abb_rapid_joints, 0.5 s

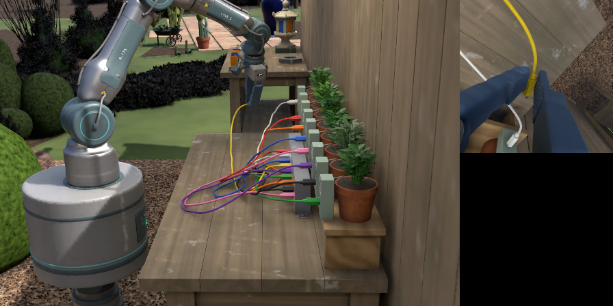R joints -31 27 91 15 60 6, 505 348 149, -7 21 -97, -31 93 22, 12. Torso joints 106. Base. Camera 425 -1588 610, 0 95 -31, 100 -1 -3
MoveAbsJ [-31.0,27.4,90.7,14.6,59.6,5.5], vmax, fine, tool0;
g_MoveTo 11.7;
Set_torso [105.9];
Set_base [0.0,0.0,0.0];

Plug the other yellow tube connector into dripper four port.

MoveAbsJ [-25.0,30.2,85.7,13.6,58.6,19.8], vmax, fine, tool0;
g_MoveTo 0.0;
